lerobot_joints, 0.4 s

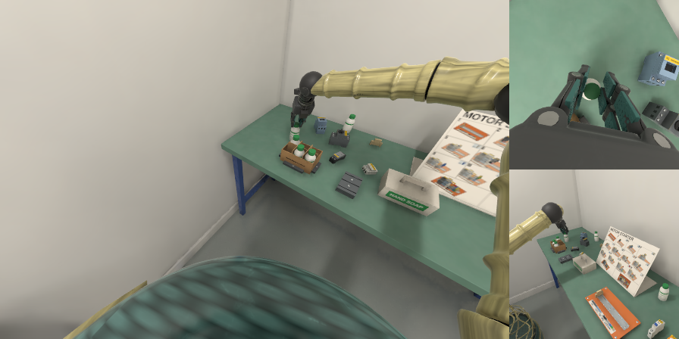R joints 113 17 62 86 95 55 50, 901 73 108, 41 14 -90, 32 -95 0, 27. Torso joints 468. Base. Camera 126 26 557, 65 22 -73, 33 -95 0
{"j1.pos": 113.4, "j2.pos": 16.9, "j3.pos": 62.5, "j4.pos": 85.5, "j5.pos": 94.9, "j6.pos": 54.7, "j7.pos": 49.7, "grip.pos": 24, "t1.pos": 468.2, "forward.pos": 0.0, "left.pos": 0.0, "turn_left.pos": 0.0}

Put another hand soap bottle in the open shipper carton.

{"j1.pos": 114.6, "j2.pos": 17.1, "j3.pos": 63.1, "j4.pos": 85.5, "j5.pos": 95.7, "j6.pos": 55.5, "j7.pos": 49.1, "grip.pos": 19, "t1.pos": 468.3, "forward.pos": 0.0, "left.pos": 0.0, "turn_left.pos": 0.0}
